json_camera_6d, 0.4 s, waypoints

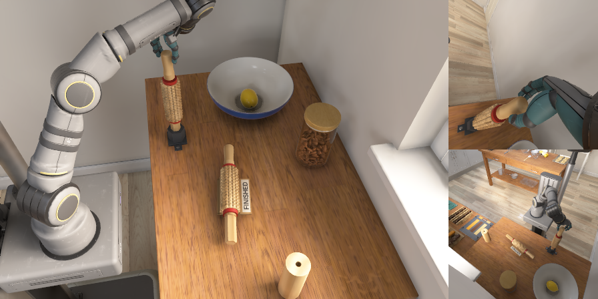R -149 -243 996, -1 64 76, -76 -50 41, 38, tips 12 14 105, 20 64 106, 5 65 106. Base. Camera 924, 1 -65 -76
{"arm": {"position": [-0.149, -0.243, 0.996], "rotation": [-0.646, 0.580, -0.497, -0.764, -0.498, 0.411], "gripper": 0.038, "thumb": [0.012, 0.014, 0.105], "index": [0.020, 0.064, 0.106], "middle": [0.005, 0.065, 0.106]}, "base": [0.000, 0.000, 0.000]}

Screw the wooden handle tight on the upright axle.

{"arm": {"position": [-0.148, -0.242, 0.996], "rotation": [-0.503, 0.658, -0.561, -0.864, -0.389, 0.318], "gripper": 0.038, "thumb": [0.012, 0.013, 0.105], "index": [0.020, 0.065, 0.106], "middle": [0.005, 0.065, 0.106]}, "base": [0.000, 0.000, 0.000]}
